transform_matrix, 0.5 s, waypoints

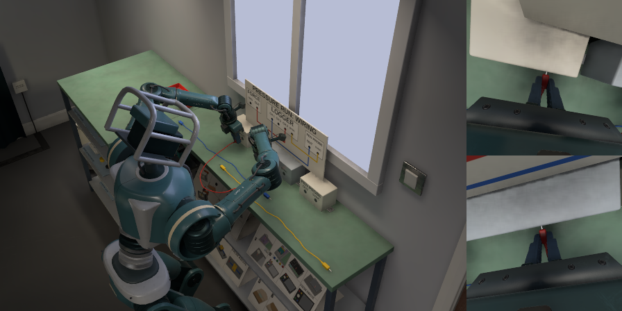R 561 92 44, 26 0 -97, 2 -100 1, 12. L 562 329 43, 25 -2 -97, 0 -100 2, 12. Base. Camera -382 -1109 1371, 42 65 -64, 83 -56 -3
right matrix: 0.965 0.015 0.261 0.561 0.016 -1.000 -0.001 0.092 0.261 0.005 -0.965 0.044; gripper: 0.012
left matrix: 0.967 -0.003 0.254 0.562 0.001 -1.000 -0.016 0.329 0.254 0.016 -0.967 0.043; gripper: 0.012
base: 0.000 0.000 0.000

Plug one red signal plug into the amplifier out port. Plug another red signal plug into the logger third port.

right matrix: 0.964 0.000 0.265 0.572 0.001 -1.000 -0.006 0.092 0.265 0.006 -0.964 0.044; gripper: 0.000
left matrix: 0.965 0.014 0.261 0.573 0.017 -1.000 -0.009 0.330 0.260 0.013 -0.965 0.043; gripper: 0.000
